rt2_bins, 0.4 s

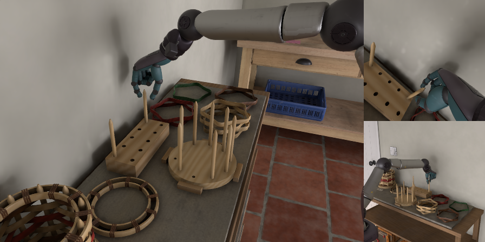R 764 -48 150, 7 1 -100, 99 16 7, 7, tips 21 28 124, 21 66 126, 6 35 74, -9 33 67, -20 34 60. Base. Camera 390 637 525, 31 -80 -52, -93 -36 1

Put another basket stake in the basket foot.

0 128 128 127 128 128 128 254 127 132 129 129 124 128 128 128 128 128 128 128 128 128 128 128 128 128
